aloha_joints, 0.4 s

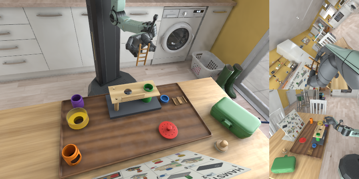R joints 2 -9 113 -81 -59 162, 561 -213 303, 92 -38 -1, -38 -92 1, 25, tips 22 26 129, 23 86 131, 8 54 76, -13 52 68. Torso joints 680. Base. Camera 951 -625 659, -49 48 -73, 63 77 9
[0.036, -0.149, 1.970, -1.413, -1.023, 2.835, 0.21, 0.022, 0.026, 0.129, 0.023, 0.086, 0.131, 0.008, 0.054, 0.076, -0.013, 0.052, 0.068, 0.680, 0.000, 0.000, 0.000]

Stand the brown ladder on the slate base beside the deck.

[-0.017, -0.180, 1.994, -1.447, -1.076, 2.497, 0.08, 0.023, 0.040, 0.125, 0.025, 0.073, 0.126, 0.008, 0.054, 0.076, -0.013, 0.052, 0.068, 0.680, 0.000, 0.000, 0.000]
